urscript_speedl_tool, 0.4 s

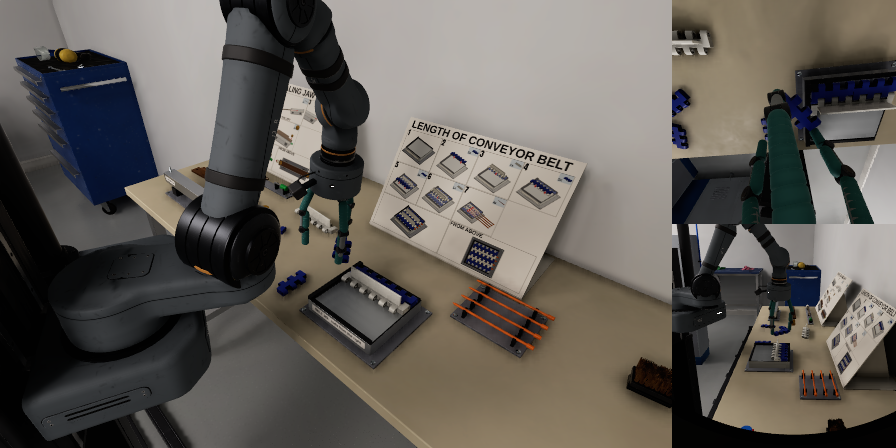R -17 490 672, -9 100 4, 99 9 -14, 89. Base. Camera 589, 0 55 84, 100 1 0

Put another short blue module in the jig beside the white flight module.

speedl(in_tool([-0.073, 0.026, -0.052, 0.03, -0.07, -0.72]), a=5)
rq_move(83)
set_base([0.000, 0.000, 0.000])
